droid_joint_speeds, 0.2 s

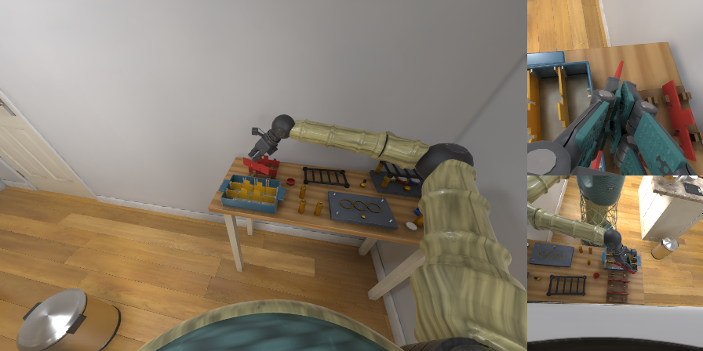R joints 92 46 91 106 82 55 18, 821 -70 174, 41 45 -79, 72 -70 -2, 3. Torso joints 584. Camera 134 -13 642, 75 -11 -65, -15 -99 0

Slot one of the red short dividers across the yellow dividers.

[0.02, -0.11, -0.05, 0.22, -0.65, 0.26, 1.21, 1.00, 0.009]
